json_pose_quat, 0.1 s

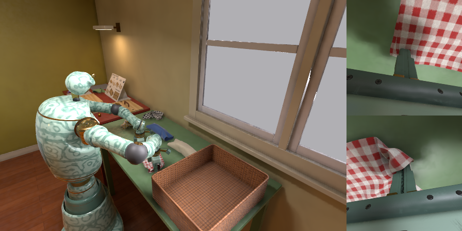R 385 -353 13, 0 0 -100, -35 -94 0, 2. L 411 -120 14, 0 1 -100, -38 -92 -1, 0. Base. Camera -78 -1149 819, 55 72 -43, 80 -61 0
{"right": {"position": [0.385, -0.353, 0.013], "rotation": [0.001, -0.984, 0.179, 0.000], "gripper": 0.002}, "left": {"position": [0.411, -0.120, 0.014], "rotation": [0.004, -0.981, 0.196, 0.001], "gripper": 0.000}, "base": [0.000, 0.000, 0.000]}

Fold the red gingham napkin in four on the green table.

{"right": {"position": [0.384, -0.354, 0.013], "rotation": [0.001, -0.984, 0.179, 0.001]}, "left": {"position": [0.412, -0.113, 0.037], "rotation": [0.005, -0.985, 0.174, -0.003], "gripper": 0.015}}
